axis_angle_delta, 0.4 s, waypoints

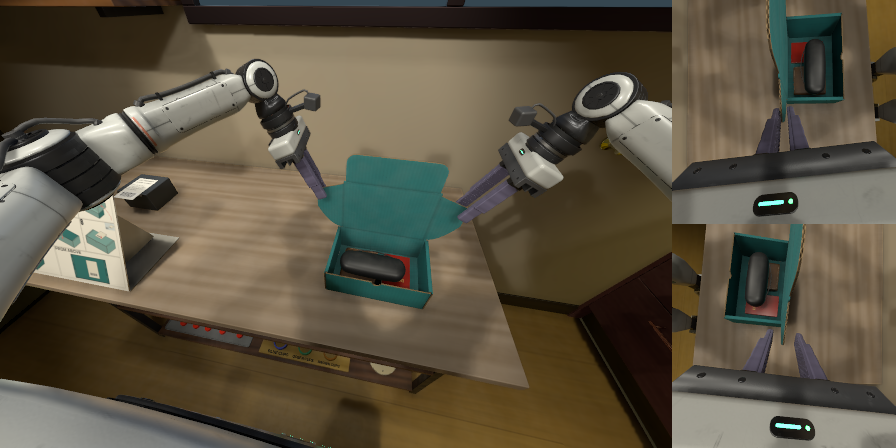R 591 -191 200, 4 41 -91, 100 -6 2, 40. L 590 149 200, 7 -40 -91, -99 -12 -2, 13. Base. Head 12 45. Camera 150 17 540, 69 15 -71, 21 -98 0

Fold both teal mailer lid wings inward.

right position: -0.1 -0.1 0.0; rotation: 0.06 0.05 -1.00 0.7; gripper: 0.0
left position: 0.0 -0.1 0.0; rotation: -0.19 0.91 -0.37 0.2; gripper: 0.0
base: 0.0 0.0 0.0
head: -0.1 0.0
